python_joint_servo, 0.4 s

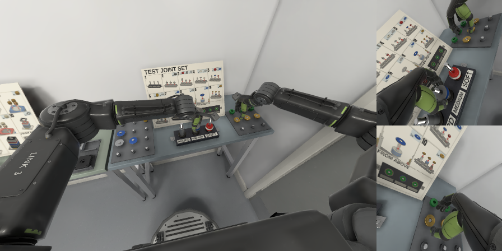R joints 82 67 -90 99 56 -58 53, 543 -374 870, 0 -1 -100, 98 -18 0, 46, tips 15 16 124, 23 77 125, 6 78 125, -10 40 66, -21 39 60. L joints 87 5 -97 88 55 -62 62, 498 -126 870, 0 0 -100, -86 51 0, 34, tips 15 -21 124, 24 -70 125, 6 -71 126, -10 -41 62, -21 -40 57. Torso joints 363. Base. Head -10 48. Camera 101 -16 1330, 66 -11 -75, -17 -98 0
right.servo_j([1.431, 1.175, -1.567, 1.736, 0.983, -1.019, 0.922])
right.gripper.move(0.046)
right.move_thumb(0.015, 0.016, 0.124)
right.move_index(0.023, 0.077, 0.125)
right.move_middle(0.006, 0.078, 0.125)
right.move_ring(-0.010, 0.040, 0.066)
right.move_little(-0.021, 0.039, 0.060)
left.servo_j([1.526, 0.095, -1.693, 1.534, 0.961, -1.076, 1.087])
left.gripper.move(0.034)
left.move_thumb(0.015, -0.021, 0.124)
left.move_index(0.024, -0.070, 0.125)
left.move_middle(0.006, -0.071, 0.126)
left.move_ring(-0.010, -0.041, 0.062)
left.move_little(-0.021, -0.040, 0.057)
torso.move(0.363)
base.move(0.000, 0.000, 0.000)
head.move(-0.174, 0.839)

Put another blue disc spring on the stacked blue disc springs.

right.servo_j([1.432, 1.175, -1.566, 1.737, 0.983, -1.020, 0.922])
right.gripper.move(0.047)
left.servo_j([1.601, 0.109, -1.661, 1.558, 1.044, -1.111, 1.063])
left.gripper.move(0.046)
left.move_thumb(0.015, -0.015, 0.124)
left.move_index(0.024, -0.076, 0.125)
left.move_middle(0.007, -0.078, 0.126)
left.move_ring(-0.010, -0.041, 0.063)
